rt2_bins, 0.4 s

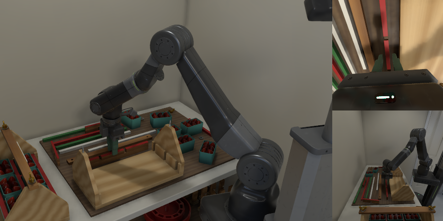R 495 367 59, 0 0 -100, -95 -31 0, 26. Base. Camera -676 552 834, 85 -29 -45, -29 -95 5

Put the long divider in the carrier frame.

0 129 128 112 128 128 128 194 128 128 128
